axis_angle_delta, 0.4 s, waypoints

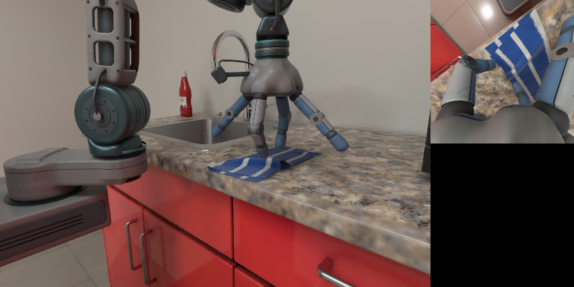R 373 -355 967, 0 0 -100, 98 22 0, 59, tips 0 -30 158, 124 0 138, 0 48 158, -124 0 138. Camera -50 -664 1096, 65 72 -23, 74 -68 -3

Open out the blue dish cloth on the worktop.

position: 5.0 0.6 0.2; rotation: 0.00 0.04 -1.00 7.4; gripper: 4.2; thumb: 0.0 0.4 -0.1; index: 0.0 0.0 0.0; middle: 0.0 -1.3 -0.1; ring: 0.1 0.0 0.1
